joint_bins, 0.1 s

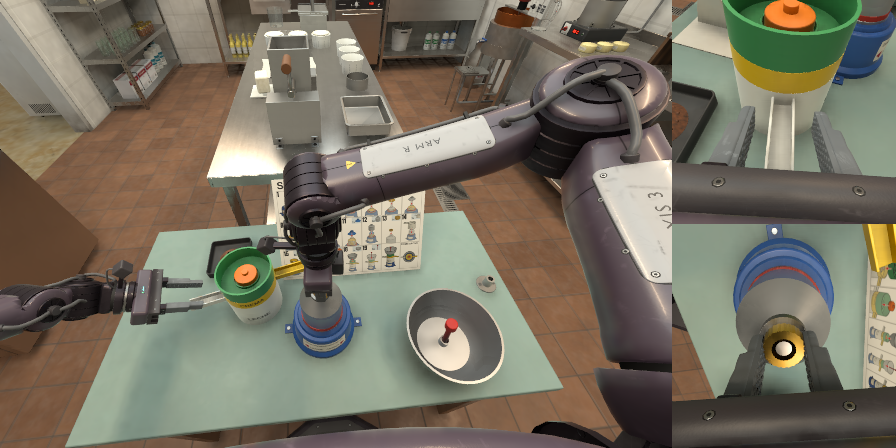R joints 107 12 -110 106 -70 11 96, 402 3 211, 0 0 -100, 100 -5 0, 31. L joints 81 77 -124 89 -11 49 44, 454 299 128, 22 -84 -50, -97 -25 0, 48. Torso joints 749. Base. Camera 134 -5 717, 66 -6 -75, -9 -100 0

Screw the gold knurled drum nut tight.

129 128 128 127 128 129 173 48 129 128 128 128 127 128 128 111 127 128 128 128
